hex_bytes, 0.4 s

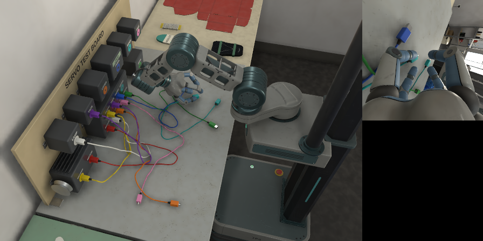R 69 1063 1078, 75 61 26, 64 -56 -53, 43, tips 0 -31 157, 32 0 158, 0 31 158, -31 0 157. Base. Camera 1932, 1 76 65, 100 -1 0

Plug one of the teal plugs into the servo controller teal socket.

7C27A489A8088027F4BAE800800800800800800800800800800800800800800800
